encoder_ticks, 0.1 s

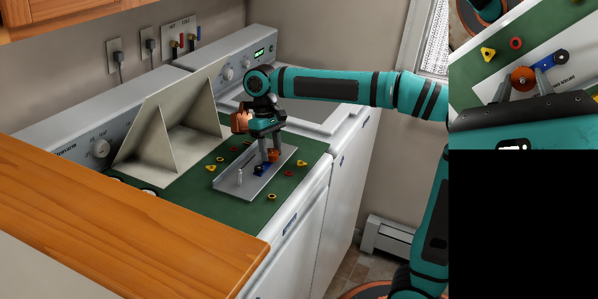R joints -5 -4 102 6 98 20, 548 62 46, -28 8 -96, 26 96 0, 46. Camera 56 1133 743, 45 -73 -51, -84 -54 3
1995,1998,3213,2113,3160,2276,46

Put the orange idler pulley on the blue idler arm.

1994,1999,3213,2114,3160,2277,60
